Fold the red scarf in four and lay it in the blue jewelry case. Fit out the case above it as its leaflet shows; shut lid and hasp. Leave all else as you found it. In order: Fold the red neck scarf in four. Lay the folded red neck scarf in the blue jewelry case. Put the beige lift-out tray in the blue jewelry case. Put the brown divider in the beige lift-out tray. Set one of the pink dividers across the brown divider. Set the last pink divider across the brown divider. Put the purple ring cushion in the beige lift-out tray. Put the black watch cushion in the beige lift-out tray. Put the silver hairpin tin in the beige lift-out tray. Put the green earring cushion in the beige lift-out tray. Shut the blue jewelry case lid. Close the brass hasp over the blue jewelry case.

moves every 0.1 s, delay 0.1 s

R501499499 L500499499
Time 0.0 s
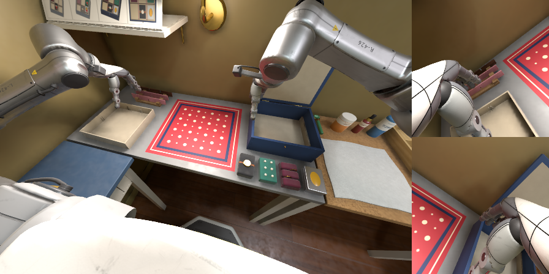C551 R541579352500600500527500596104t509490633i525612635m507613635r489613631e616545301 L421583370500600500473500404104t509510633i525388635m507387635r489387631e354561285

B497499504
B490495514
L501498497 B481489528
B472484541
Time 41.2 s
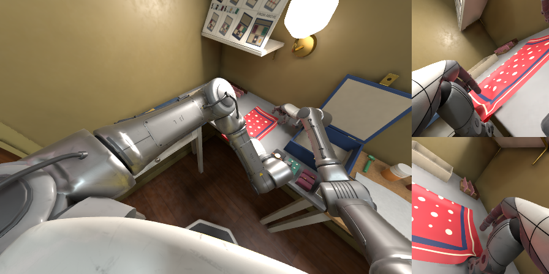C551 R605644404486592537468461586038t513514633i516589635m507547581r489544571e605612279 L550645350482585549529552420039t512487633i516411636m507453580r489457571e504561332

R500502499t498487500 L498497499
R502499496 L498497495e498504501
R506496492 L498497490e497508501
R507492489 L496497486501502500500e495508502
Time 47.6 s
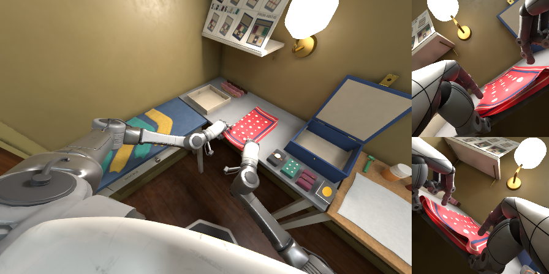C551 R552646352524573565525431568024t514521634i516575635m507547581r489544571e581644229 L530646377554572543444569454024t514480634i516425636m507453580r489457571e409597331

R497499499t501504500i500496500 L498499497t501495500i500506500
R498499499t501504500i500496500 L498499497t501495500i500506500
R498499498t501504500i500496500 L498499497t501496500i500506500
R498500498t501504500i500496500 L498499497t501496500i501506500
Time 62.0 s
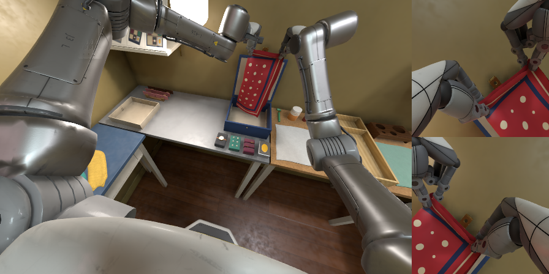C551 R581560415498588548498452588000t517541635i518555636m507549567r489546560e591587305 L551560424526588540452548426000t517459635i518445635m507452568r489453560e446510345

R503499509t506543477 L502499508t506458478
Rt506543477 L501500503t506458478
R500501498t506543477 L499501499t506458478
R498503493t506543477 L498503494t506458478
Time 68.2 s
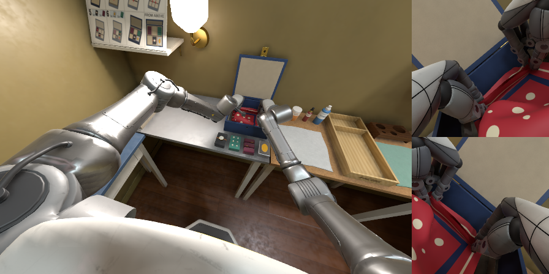C551 R581642412501592539502461592000t517541635i518555636m507549567r489546560e585619283 L551642421520592533454539420000t517459635i518445636m507452568r489453560e457566350

R499499499t506543477 Lt506458478
Rt506543477 Lt506458478
Rt506543477 L499499499t506458478
Rt506543477 Lt506458478
Rt506543477 Lt506458478
Rt506543477 L499499499t506458478
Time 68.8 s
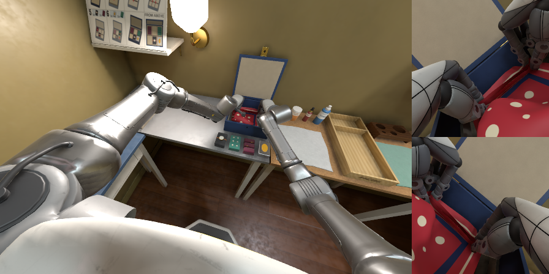C551 R581642413501592539503461592000t517541635i518555636m507549567r489546560e586618283 L551642421520592534454539421000t517459635i518445636m507452568r489453560e457567350

Rt506543477 Lt506458478
Rt506543477 Lt506458478
Rt506543477 Lt506458478
Rt506543477 Lt506458478
Rt506543477 Lt506458478
Rt506543477 Lt506458478
Rt505536482i507467482m500500502r500500501 Lt505464482i507533481m500500501r500501502
Rt502517492i502487493m500499506r500499505 L500499500t502483492i503513493m500501506r500503506
R500499500t500498498i499506499m500497509r500497508 L500499501t499501498i499494499m500499508r500501507
R500499501t499494499i499512500m500498509r500499506 L500499501t499507500i498489500m500501510r500503508
R500498502t499492500i499512500m500500504r500499506 L500498501t498509501i496488500m500500506r500501506
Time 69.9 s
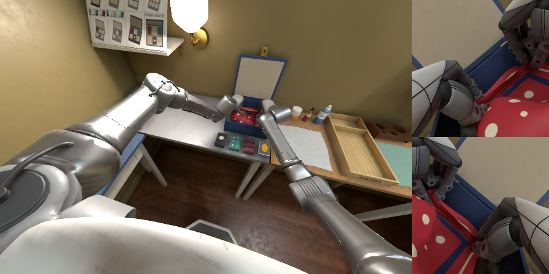C551 R581642413501592539503461592000t517541634i518558635m507546575r489544566e586618283 L551642422520592534454539421000t517458633i519442635m507452575r489455566e457567349

R501498502i499509501m500500502r500499504 L500498502t499507501m500500502
R501497504t499498500i499502500m499501502r500499503 L501497504t500502500i500498500m500500501
R502495506 L501495506m500501501
R501488506499500500500 L501489505499500501500m500501501
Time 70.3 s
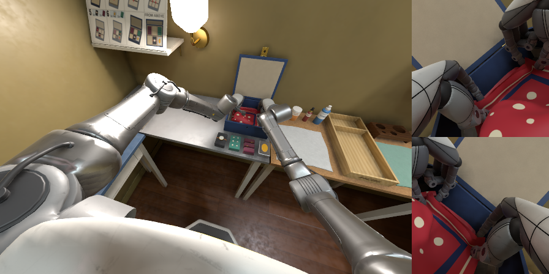C551 R581642415501592539503461592007t516534634i517568635m507547579r489543571e586617285 L551642424520592534454539420007t516466634i517433635m507452579r489456571e458567349

R501481503497500500500m500500501 L501481503498500502500e509477502
R500472497495500500500 L499472498496500502500
R501466491494500500500 L495465493495499503500
R501462482493500500500 L489462485494500504500
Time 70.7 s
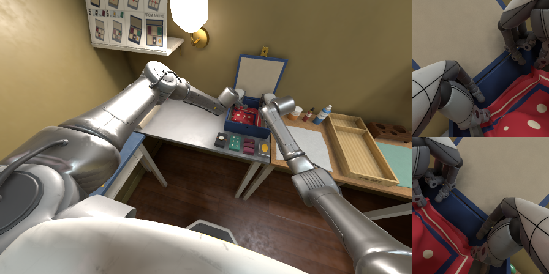C551 R582634415501594534503466594007t516534634i517567635m507547580r489543571e587613288 L551634424518594530453535419006t516466634i517433635m507453580r489456571e459559350

R501459475493500500500 L485459478494500504500
R498464466493500500500 L481465471493500504500e486447499
R494474460493500501500 L479474464493499504500e487453497
R491484455493501501500 L478484458494499504500e484463496
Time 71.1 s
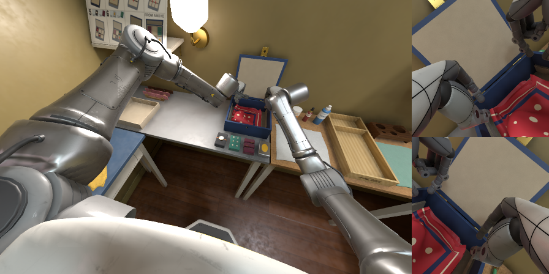C551 R582619404501597526503474596006t516534634i517567635m507547580r489543571e593611287 L545619415513597522452526416006t516466634i517433635m507453580r489456571e453538352

R488490453493501500500 L477491455495499504500e482473496
R486493451494501500500 L477494453495499504500e482478496
R486494450494501500500 L477494453495499503500e483478495
R487494450493501501500 L477494452495500503500
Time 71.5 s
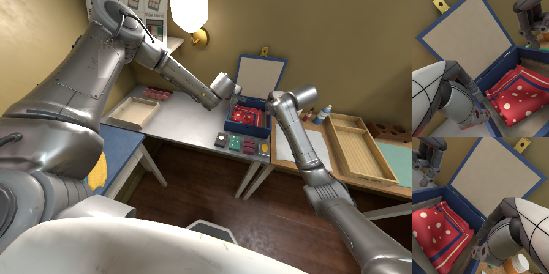C551 R577615385501598519505481598006t516534634i517567635m507547580r489543571e596617280 L536615396509598516452519414006t516466634i517433635m507453580r489456571e445525350

R487495450493501501500 L477494452494500504500
R488495457494500500500 L481495459495499503500
R491496467495500500500 L486496469496499502500e494488496
R495498481 L491498481
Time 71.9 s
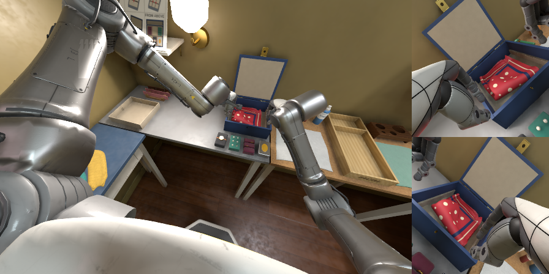C551 R572613366501599512505488599006t516534634i517567635m507547580r489543571e596622273 L527613379506599511453512413006t516466634i517433635m507453580r489456571e437518348

R498499492
hold
hold
Lt499504500i501499500m499504500r500505500
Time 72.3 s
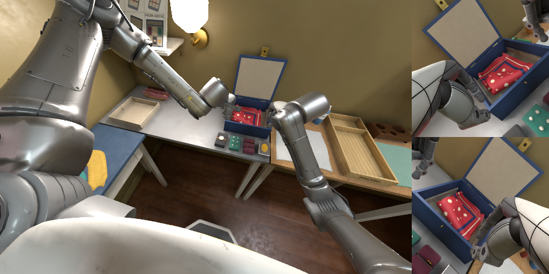C551 R571613363500599510506490599006t516534634i517567635m507547580r489543571e596623272 L526613376505599509453510412006t516466634i517433635m507453580r489456571e436516347

Lt497520500i504492500m498502505r499501506
Lt495530500i504488502m498497509r498499509
Lt496526499i505487502m499497509r498498509
Li504486501m500496509r499497509
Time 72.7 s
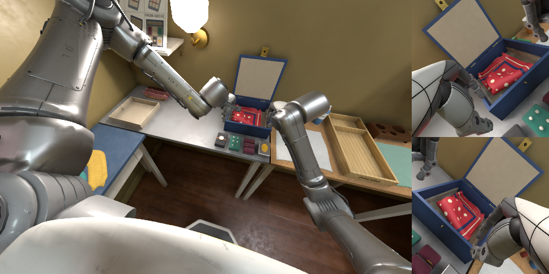C551 R571613363500600510506490599006t516534634i517567635m507547580r489543571e596623272 L526613376505599509453510412034t512488635i521424636m505453587r487457578e436516347

Li502488500m500495509r500496509
Li501488499m500494509r500496509
Li501488499m501494509r500495509
Lm501493509r500494509
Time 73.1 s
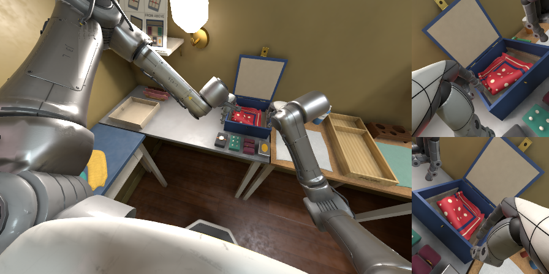C551 R571613363500600510506490599006t516534634i517567635m507547580r489543571e596623272 L526613376505599509453510412053t511497634i524408636m505447598r487453590e436516347

Li501494499m500492508r501494509
Lm500491508r501493508
Lm500491508r501492508
Rt501506500i504508500m498495501r499496502 Lm500490507r500491508
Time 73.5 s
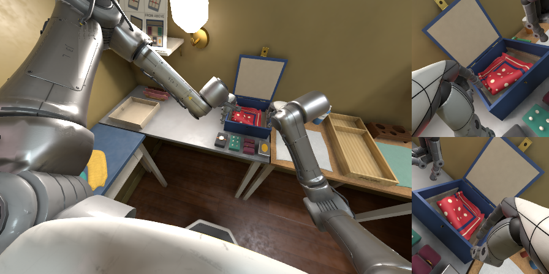C551 R571613363500600510506490599006t516534634i517567635m507547580r489543571e596623272 L526613376505599509453510413063t511498633i525401635m505437610r488447600e436516347

Rt505527492m498499506r498501508 Lm501489507r500491507
Rt505527491i504508500m498503509r498502509 Lm501489506r500490507
Ri505506500m500504510r499502509 Lm500491505r500489506
Rm500503509r500502508 Lm500493504r500489506
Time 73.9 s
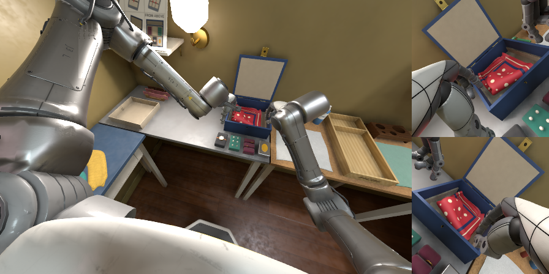C551 R571613363500600510506490599000t520559627i521576635m504547587r487544579e596623272 L526613376505599509453510412070t511497634i525400635m506423619r488435610e436516347

Rm500501506r500501507 Lm500495504r500491505
Rm500500506r500501506 Lm500496504r500494504
Rm500500505r500500505 Lm500497504r500496504
Rm500500505r500499505 Lm500497504r500497504
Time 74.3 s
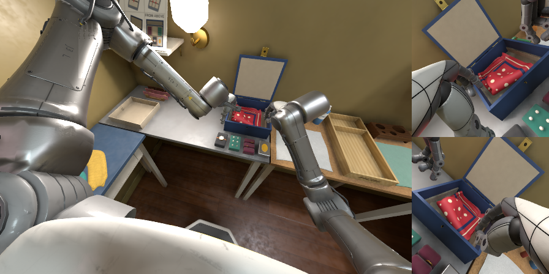C551 R571613363500600510506490599000t521562625i525579635m505548597r487545588e596623272 L526613376505599509453510412073t511497634i525400635m506416624r488424617e436516347

Rm500500505r501499504 Lm500497503r500497504
Rt500502498m500500505r501499504 Lm500496503r500496503
Rm500500505r500500505 Lm500496503r501496503
Rm500500505r500500505 Lm500496503r501496503
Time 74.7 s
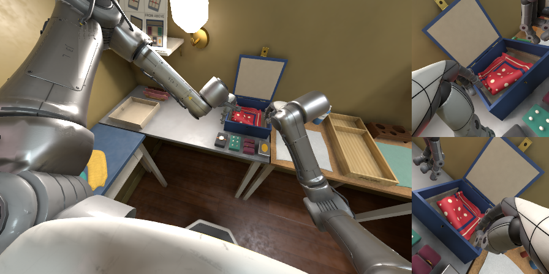C551 R571613363500600510506490599000t521563624i525579635m505548603r488543594e596623272 L526613376505599509453510412075t511497634i525400635m506412628r488419621e436516347

Rt500502498m501500505r500500505 Lm500496503r500496503
Rm501500505r500500505 Lm500496503r500496503e491519504
Rm500501505r500500505 Lm500496503r500496503e479539507
Rt500498500m500502505r500500505e503498500 L499500499m500496502r500496503e475552508
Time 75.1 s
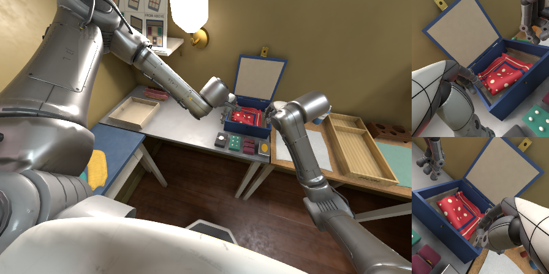C551 R571613363500600510506490599000t522565622i525579635m506547608r488543601e596623272 L526613376505599509453510413078t511498633i525400635m506406633r489413626e434518348

R499499499t499496502m500502505r500501505 Lm500495502r500496502e476556506
Rt499495502m500502505r500501505 Lr500495502e480558503
Rt499495502m500502505r501501505e500499501 Lr500495502e485560500
Rt500499500m500502505r501501505 Lr500495502e489561497
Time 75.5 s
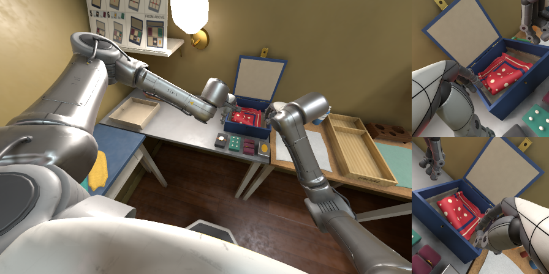C551 R571614363501600510506490599000t521561625i525579635m505549614r488543607e597623272 L526614376505600508453510412081t511498633i525400635m506401635r489408629e425540350

Rt500502500m500501504r500503505 Lr500495502e493564494
Rm500501505r499502505 Lr500495502e498564491
Rm500501504r499502505 Lr500497501e503564488
Rm500502504r500502505 Le509565485
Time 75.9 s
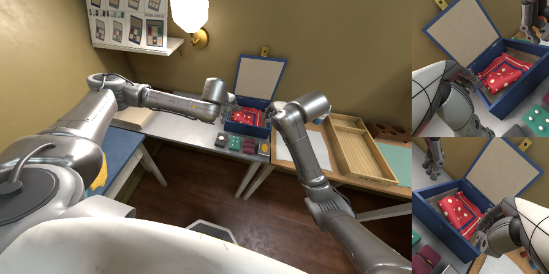C551 R571613363500600510506490599000t521562625i525579635m505551620r488546614e597623272 L526613376505600508453510412081t511498633i525400635m506401635r489401631e421564348

Rm501502505r500502504 Le514566481
Rm501503505r500503504 L501500499501500501500e520565478
Rm500503504r501503504 Le526562474
Rm500503504r501503504 Le532558471
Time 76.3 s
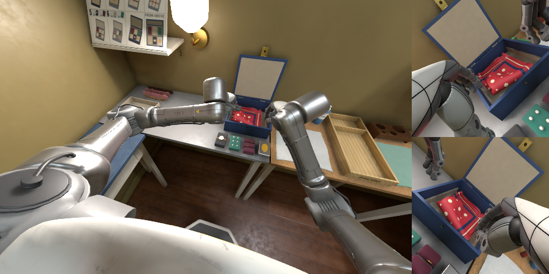C551 R571613363500600510506490599000t521562625i525579635m506553626r488549620e597622272 L526613376505600508452510413081t511498633i525400635m506401635r489400631e426590340

Rm500503504r501503504 Le537554468
Rm500503504r500503504 L500499499e541549466
Rm500503504r500503504 L500500499e536536472
Rm500503504r500503504 Le520517485
